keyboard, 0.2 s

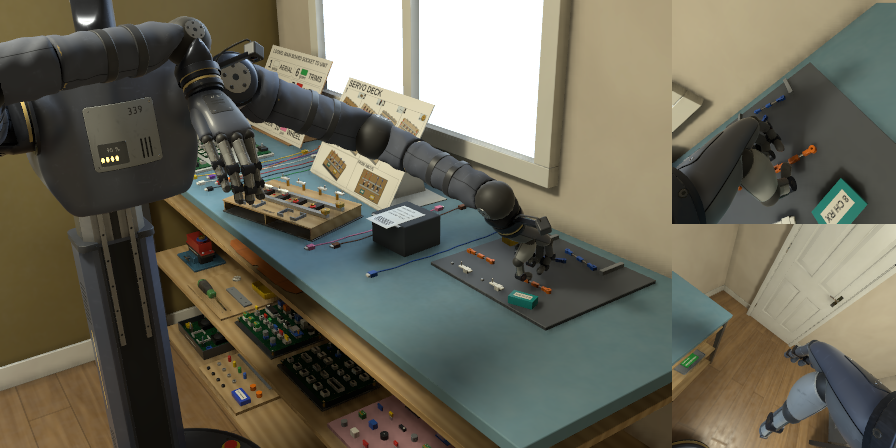R -163 376 1046, 0 100 0, 53 0 -85, 96, tips 15 -12 123, 21 106 124, 4 106 125, -13 107 122, -28 104 102. L 365 721 1349, 0 100 0, -81 0 -59, 9, tips 18 -30 107, 18 -64 108, 6 -43 73, -10 -40 65, -22 -39 59. Base. Camera 1544, -2 40 92, 100 5 0

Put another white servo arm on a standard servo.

L> a6 r29 s1 ring 0 0 1
